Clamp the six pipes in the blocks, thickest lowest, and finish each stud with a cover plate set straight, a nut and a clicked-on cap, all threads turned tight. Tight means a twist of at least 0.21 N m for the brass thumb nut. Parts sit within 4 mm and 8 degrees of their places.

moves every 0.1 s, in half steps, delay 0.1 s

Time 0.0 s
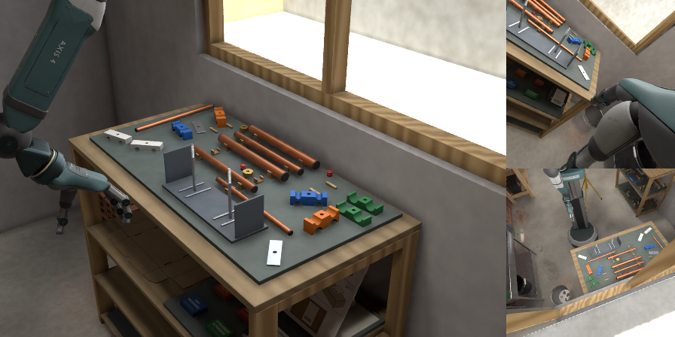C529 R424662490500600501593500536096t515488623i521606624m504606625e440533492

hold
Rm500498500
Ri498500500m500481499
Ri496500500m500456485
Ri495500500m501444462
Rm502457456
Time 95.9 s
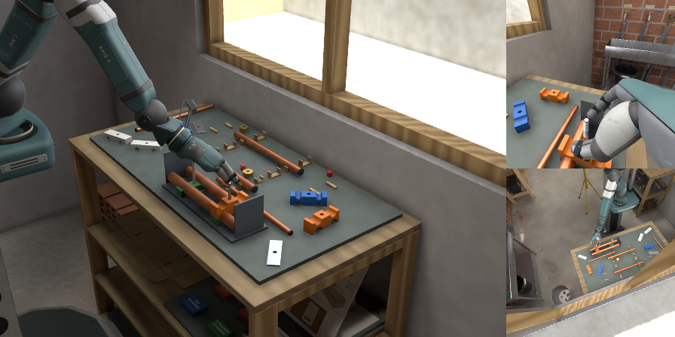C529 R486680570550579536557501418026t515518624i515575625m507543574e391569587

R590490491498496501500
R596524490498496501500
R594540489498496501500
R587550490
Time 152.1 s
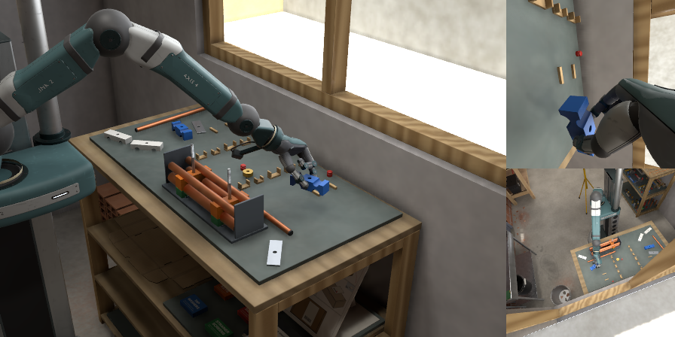C529 R534689577549579462562499578014t515526624i515566625m506544566e425590558

R497450400500516500500
R495456396498516501500
R496462394498516501500
R495466392500518500500
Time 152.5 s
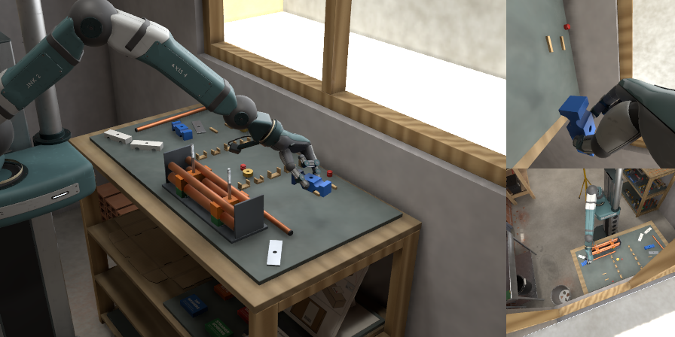C529 R533678557544579457570500571014t515526624i515566625m506545563e420583550

R494468390500518500500
R494468390500518500500
R494470390500518500500
R496470389500518500500
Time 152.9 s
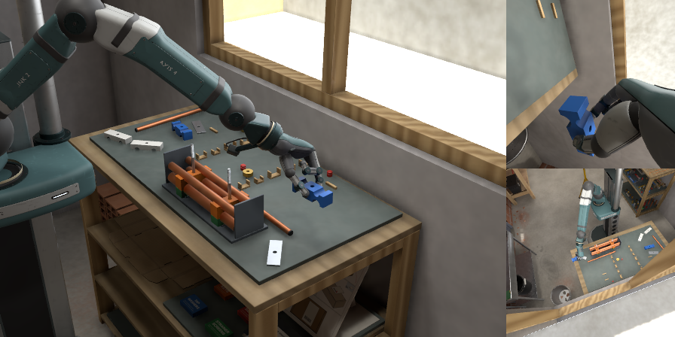C529 R531671535538579451579500561014t515526624i515566625m506545563e417579542

R496472394498518501500
R496476412498514501500
R497482434500510500500
R497490463500506500500
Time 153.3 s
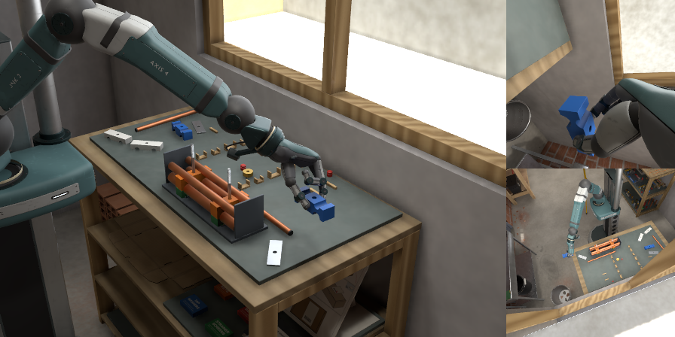C529 R530665514532579447586500552014t515526624i515566625m506545563e415577535

hold
hold
hold
B498500500
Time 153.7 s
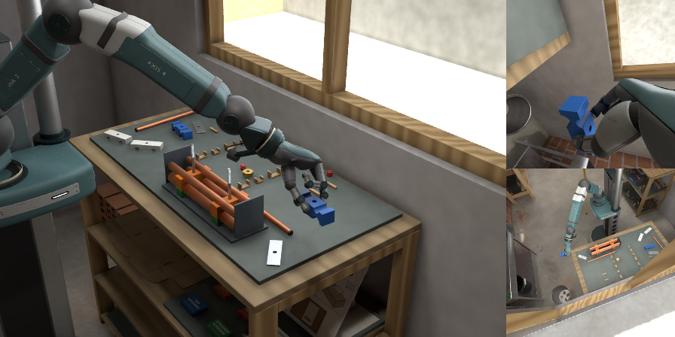C529 R530664509530579446587500549014t515526624i515566625m506545563e414577533

Rt500511497 B492500500
B484500500
B474500500
B466500501
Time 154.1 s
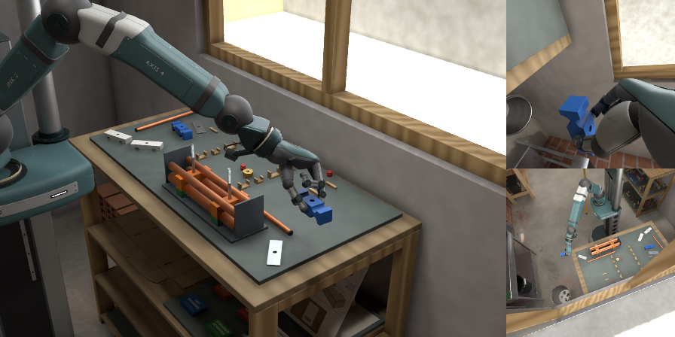C529 R528665511530579447587500549014t515526624i515566625m506545563e412577536

B458500501
B451500501
B444500500
B439500500
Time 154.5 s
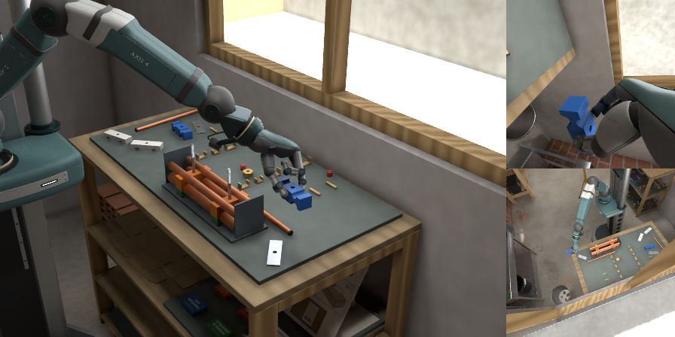C529 R518665526530579447587500549014t515526624i515566625m506545563e402577550

B435500501
B431500501
B429500501
B428500501
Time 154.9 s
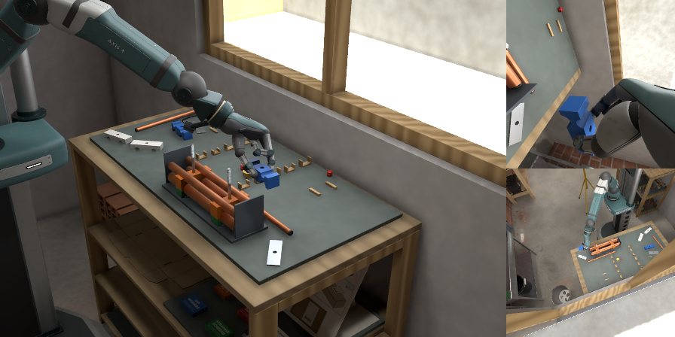C529 R502664548531579447587500550014t515526624i515566625m506545563e387577572

B428500501
B429500501
B431500500
B435500501
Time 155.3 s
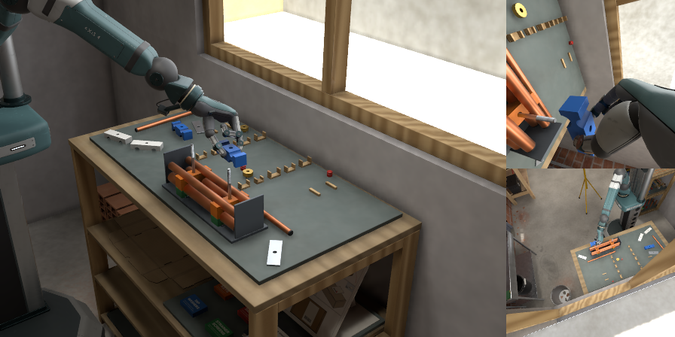C529 R484664573531579447587500550014t515526624i515566625m506545563e369577597

B440500501
B446500501
B452500500
B459500500
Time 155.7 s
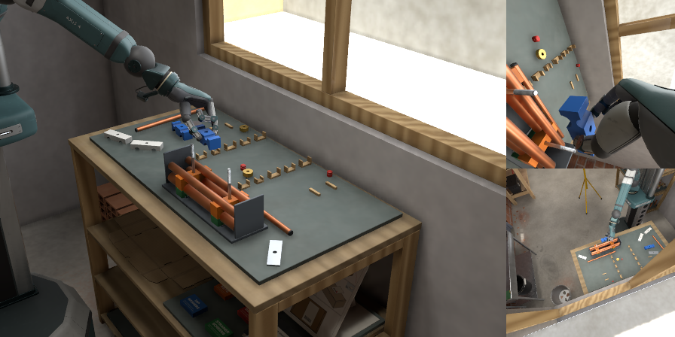C529 R469664594531579447587500550014t515526624i515566625m506545563e353577618

B467500500
B475500500
B484500500
hold
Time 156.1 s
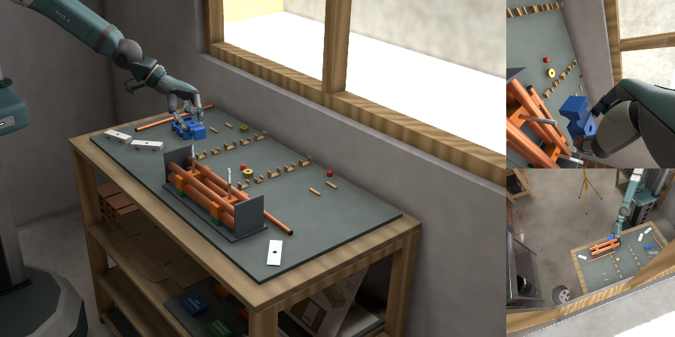C529 R460664606531579447587500550014t515526624i515566625m506545563e344577629

hold
hold
hold
hold
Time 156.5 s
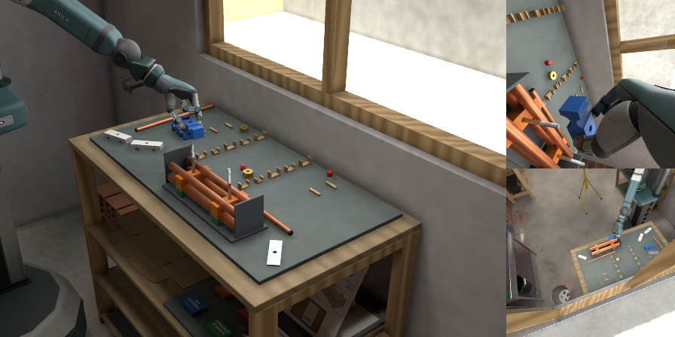C529 R459664607531579447587500550014t515526624i515566625m506545563e344577631

R499508498
R500518496
R502522495
R502518495
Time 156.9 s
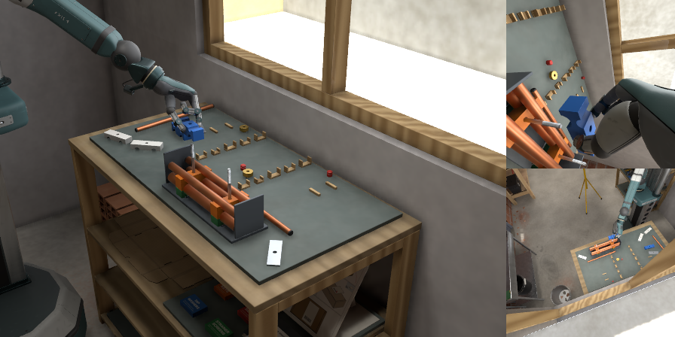C529 R459666607531579447587500550014t515526624i515566625m506545563e344578630

R500510496
hold
R498500501500500500500
hold
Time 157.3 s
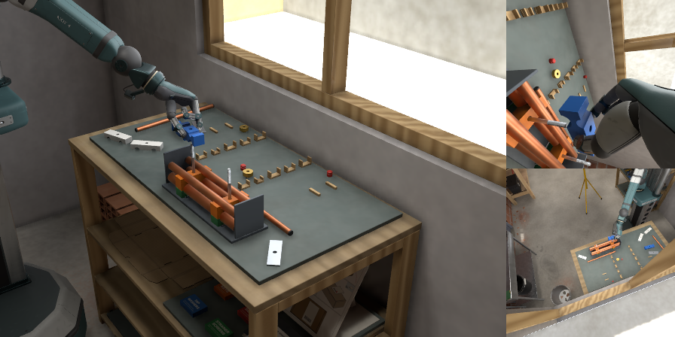C529 R459669606531579446587500550014t515526624i515566625m506545563e345579630

R500502500
R501510497501502502500
R502522495502502504500
R503530496
R502532499501500502500
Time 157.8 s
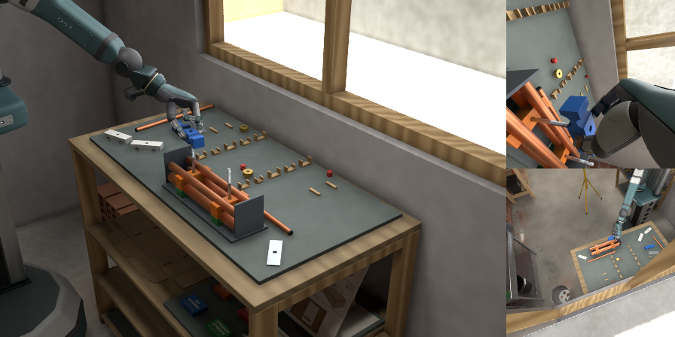C529 R459671606529579447587501549014t515526624i515566625m506545563e347580630

R500530500504502503500
R499530498506506503500
R501518497514514506500
R504504498523520510500
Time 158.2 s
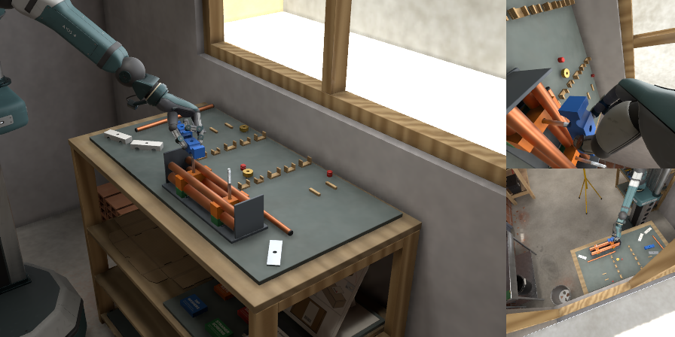C529 R460678606527581448588501547014t515526624i515566625m506545563e349583629

R504496498526524511500
R503496496525526509500
R503496496524528508500
R503496496526528507500
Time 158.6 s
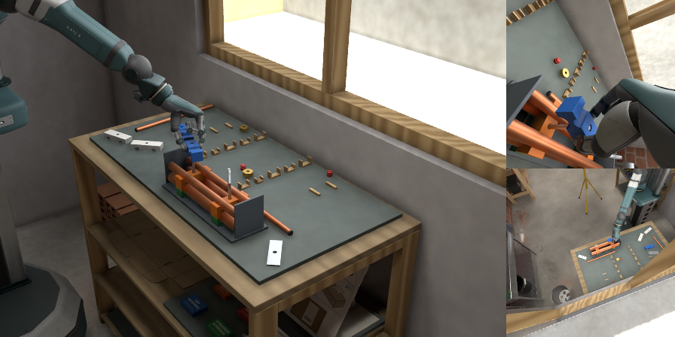C529 R460679605513591460595501532014t515526624i515566625m506545563e351586628

R503498496525528505500
R503498496524530503500
R501498497524530503500
R501498497523530501500
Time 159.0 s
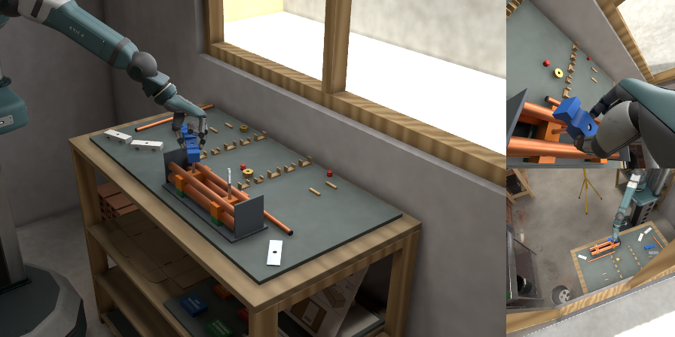C529 R460679605502597476599501511014t514526624i515566625m506545563e353588627

R500498496522530500500
R500498496522530500500
R500498496521530498500
R499498498520530496500
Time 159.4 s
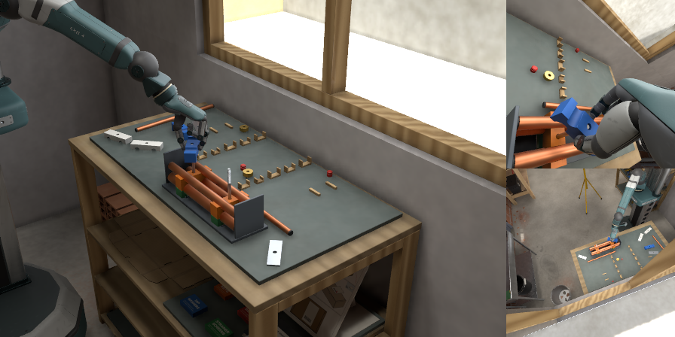C529 R460679605498600492599501489014t514526624i515566625m506545563e353589626

R499498498521530493500
R498500496521532493500
R498500496521532493500
R496500497520530492500
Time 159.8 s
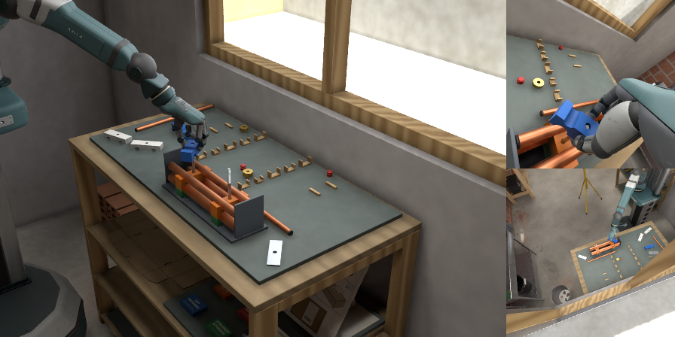C529 R460678605502600508594501467014t514526624i515566625m506545563e353588625

R496500497519530490500
R495500496519530490500
R496500497520530487500
R495500498519528485500
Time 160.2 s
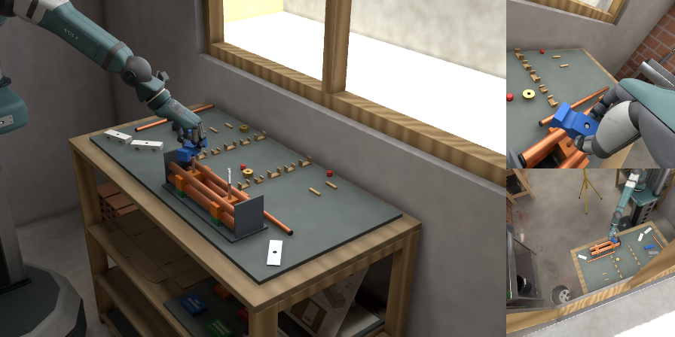C529 R460679605512597521585501447014t514526624i515566625m506545563e351587624

R495502498518528484500
R495502498520528483500
R496502500519526481500
R496502500518524479500
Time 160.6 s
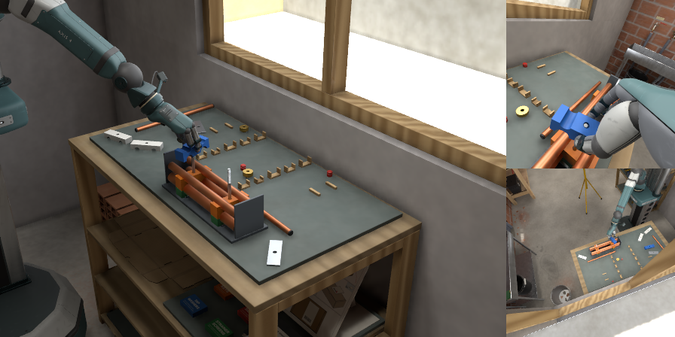C529 R459679605529591531572501431014t514526624i515566625m506545563e349584624

R496502500520524478500
R496504500519522476500
R496504500518520475500t503511498i501490498
R495504498518518475500
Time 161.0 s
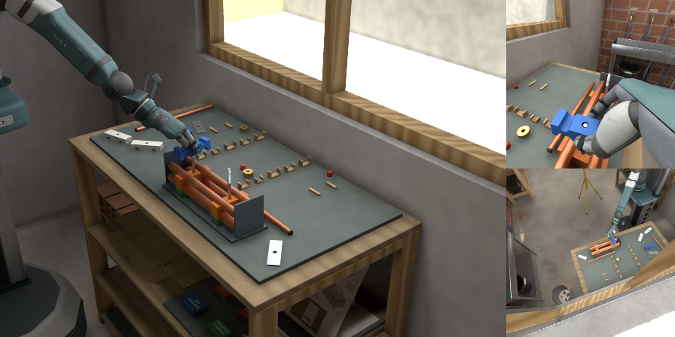C529 R459679605549579537559501419014t514526624i515566625m506545563e348583624

R496504500516514478500
R497502499511510483500
R500500500503502496500
R503500501495496507500
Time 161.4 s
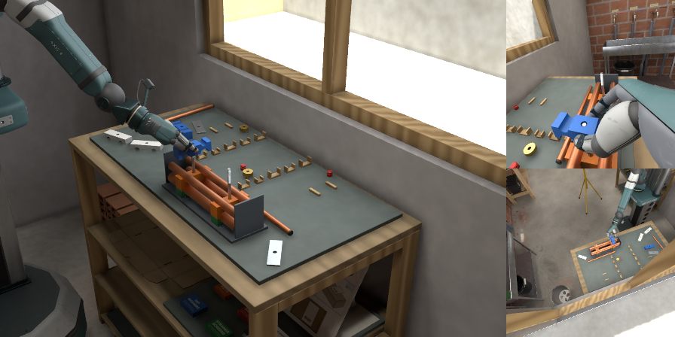C529 R459679605564566538550501414014t515527624i515567625m506545563e349584624

R504498503490490515500
R503496501487488518500
R503496501489490517500
R503496501493492513500
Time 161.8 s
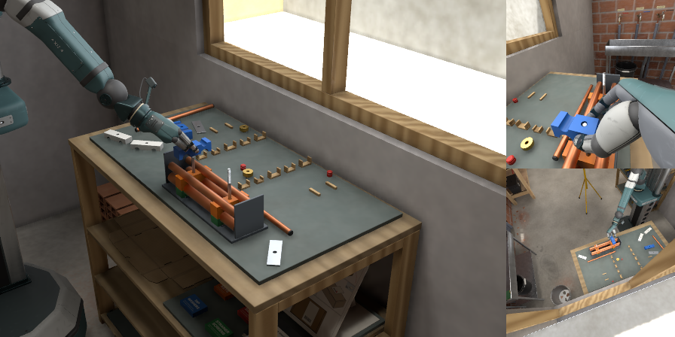C529 R459679605556574538555501416014t515527624i515567625m506545563e348583624

R502498499497496506500
hold
R500500500
hold
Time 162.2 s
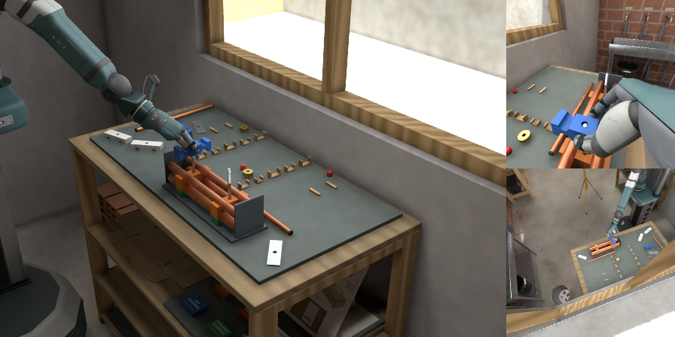C529 R459679605550578537558501419014t515527624i515567625m506545563e348583624

Rt501512497i502487497
Rt502517495i503482495
R500502500501500497500t502518495
R498502501500500496500t502519494i503481494
R498502501500500496500
R498502501500502496500
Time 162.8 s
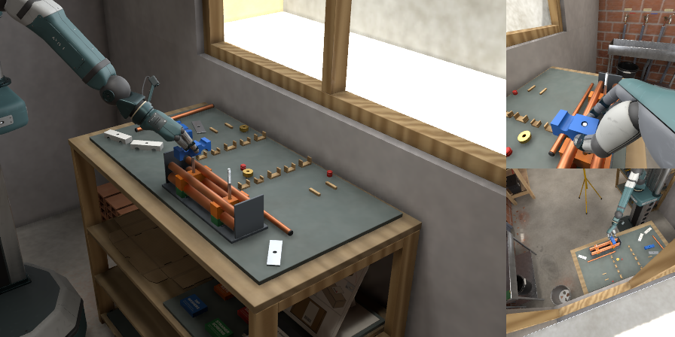C529 R459679605552577537558500418013t515527624i515566626m506545563e348583624

R497504499
R499504498501502497500
R500506500
R498510501
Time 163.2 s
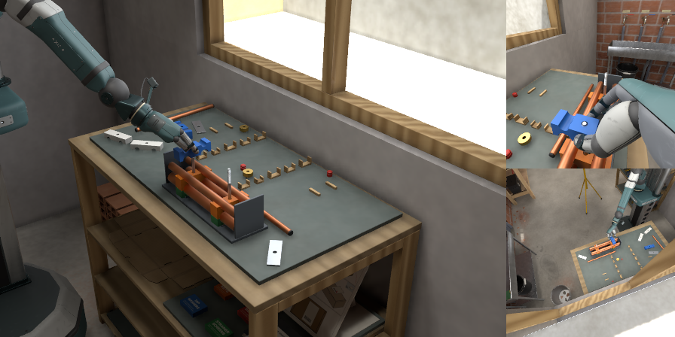C529 R459680605554576537557499418013t515527624i515566626m506545563e348583624

R498510501499500498500
R500510500
R500510500500500500500
R500510500
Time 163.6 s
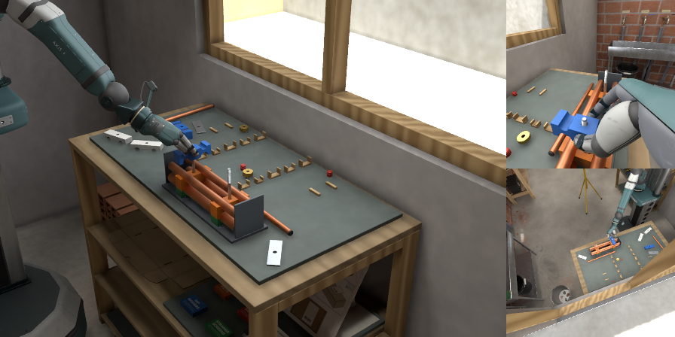C529 R459682605555575537557499418013t515527624i515566626m506545563e349584624

R500510500
R500510500
R500510500
R500512500
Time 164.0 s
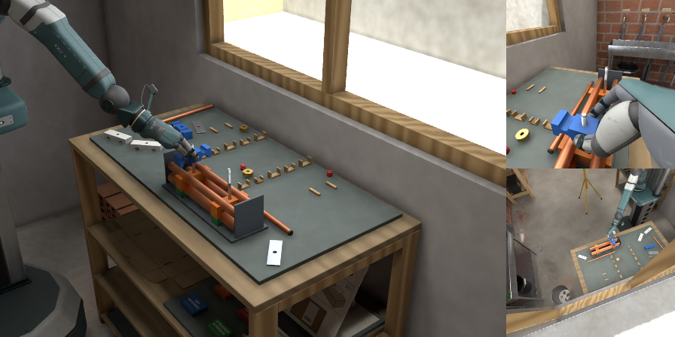C529 R459684605554575537557499418013t515527624i515566626m506545563e350586624

R500512500
R500510500
R498510501
R498510501
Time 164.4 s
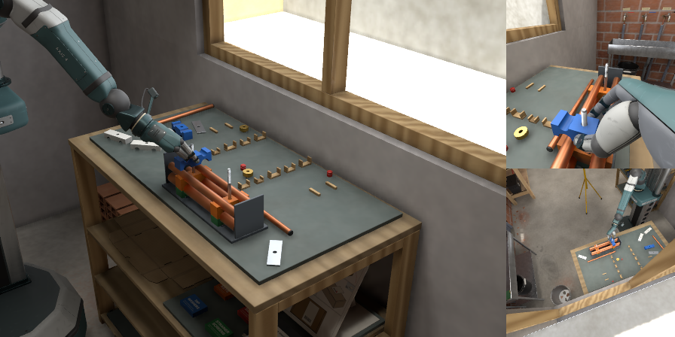C529 R459687605554575537557499418013t515527624i515566626m506545563e351587623

R500510500
R500510500
R500512500
R499512498t501518495
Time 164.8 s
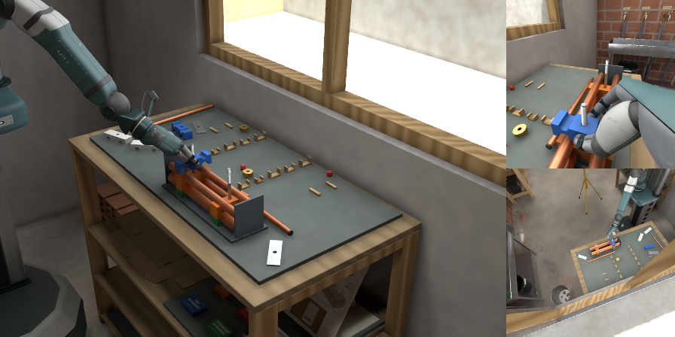C529 R459689605554575537557499418013t515527624i515566626m506545563e352588623

R500510500
R500510500
R498510501
R497510499
